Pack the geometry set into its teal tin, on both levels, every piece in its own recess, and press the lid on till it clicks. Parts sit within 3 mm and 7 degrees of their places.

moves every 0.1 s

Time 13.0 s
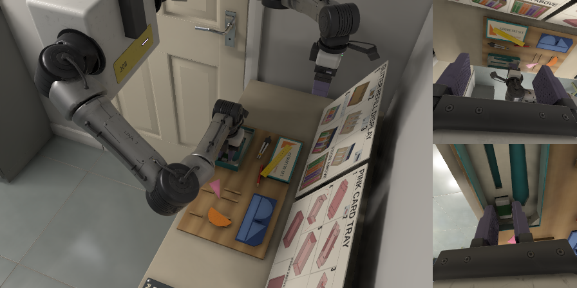C548 R504760464500600500593500463024e471703390 L567682462500600500463500407094e543657537

R500510500
R500506500
R500503500
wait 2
R500500500500500500493
hold
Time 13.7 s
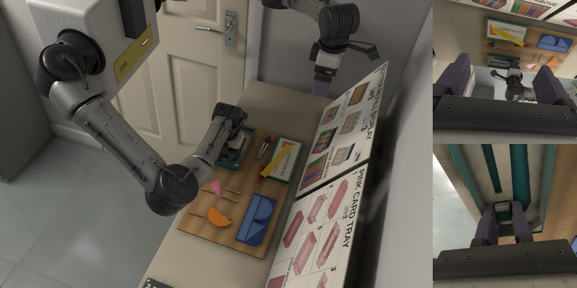C548 R504762464500600500593500463024e470704391 L567682462500600500463500407094e543657537

hold
hold
hold
hold
R500497500
R500494500
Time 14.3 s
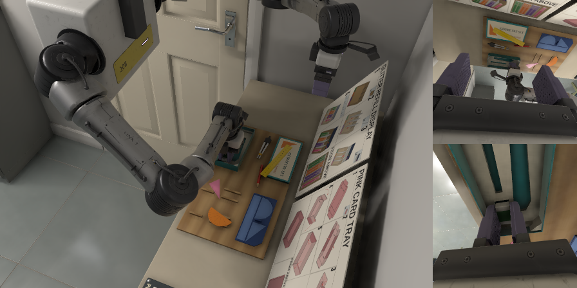C548 R504761464500600500593500463019e471704391 L567682462500600500463500407094e543657537

R500489500
R500486500500501500500
R500489500
R499495500500501500500
R499499501500501500500
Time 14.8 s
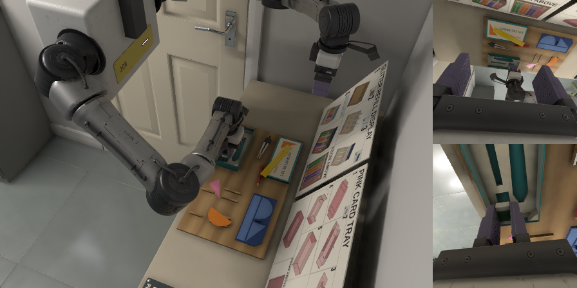C548 R504756464500600500592500462019e471702390 L567682462500600500463500407094e543657537

R500500501500501500500
hold
R500500500
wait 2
R500502500500499500500
R500504500500498500500
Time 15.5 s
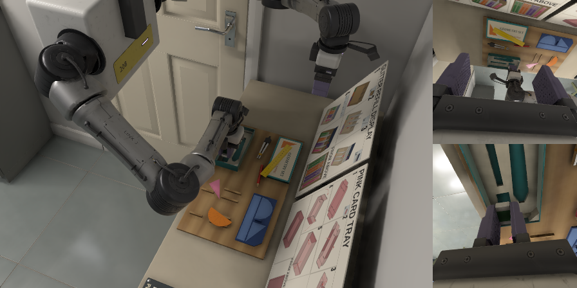C548 R504757465500600500592500462019e471702390 L567682462500600500463500407094e543657537

R500507500500498500500
R500509500
R500509500
R499508500
R500505500
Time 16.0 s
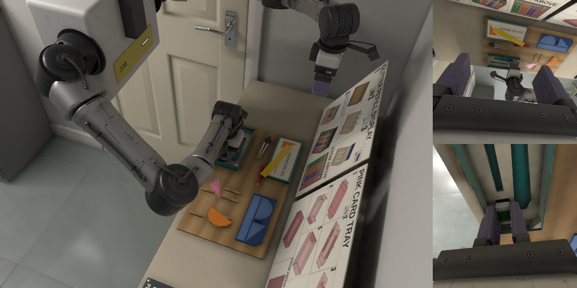C548 R504761465500600500593500463019e470704391 L567682462500600500463500407094e543657537

R500503500
hold
hold
hold
R500501500
R500502500
